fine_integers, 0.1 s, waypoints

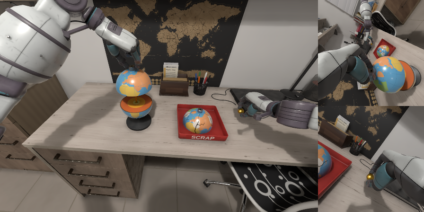R 681 -536 82, 40 -9 -91, 89 -19 41, 11, tips 21 35 153, 23 78 154, 9 56 78. L 776 1 327, 41 -17 -90, 37 93 0, 9, tips 23 -37 153, 24 -78 155, 9 -56 79. Base. Camera 253 -16 528, 76 -14 -63, -18 -98 0
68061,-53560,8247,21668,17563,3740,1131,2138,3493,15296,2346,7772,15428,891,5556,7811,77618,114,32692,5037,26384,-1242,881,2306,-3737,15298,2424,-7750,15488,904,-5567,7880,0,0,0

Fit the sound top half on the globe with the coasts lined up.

68036,-53499,8374,21667,17561,3744,0,2313,4501,15096,2460,6823,15152,890,5559,7803,77619,114,31892,4997,26384,-1194,0,2343,-5272,14824,2638,-6160,14999,907,-5571,7872,-4,0,0
